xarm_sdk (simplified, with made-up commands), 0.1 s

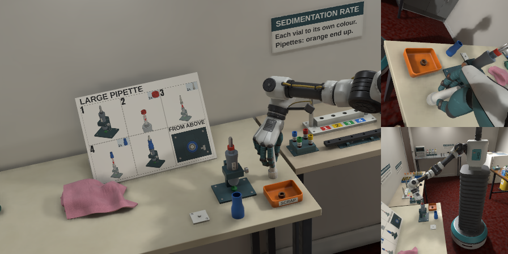R 409 -518 859, 0 0 -100, 50 87 0, 13, tips 15 32 124, 24 61 125, 6 60 125, -10 40 61, -21 39 55. Base. Camera 384 1065 1910, 15 -86 -50, -99 -12 -10
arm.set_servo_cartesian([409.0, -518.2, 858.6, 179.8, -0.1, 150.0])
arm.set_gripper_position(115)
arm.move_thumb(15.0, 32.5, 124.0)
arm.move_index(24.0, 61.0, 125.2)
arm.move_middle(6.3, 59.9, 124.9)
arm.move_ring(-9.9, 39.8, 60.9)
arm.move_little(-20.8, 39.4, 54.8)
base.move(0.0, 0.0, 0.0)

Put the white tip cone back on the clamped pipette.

arm.set_servo_cartesian([408.7, -518.4, 858.0, 179.8, -0.1, 150.0])
arm.set_gripper_position(4)
arm.move_thumb(16.0, 46.5, 119.0)
arm.move_index(21.8, 52.2, 122.3)
arm.move_middle(6.3, 52.9, 121.9)
arm.move_ring(-10.0, 40.0, 58.7)
arm.move_little(-20.7, 39.4, 53.3)
base.move(-0.1, 0.0, 0.0)
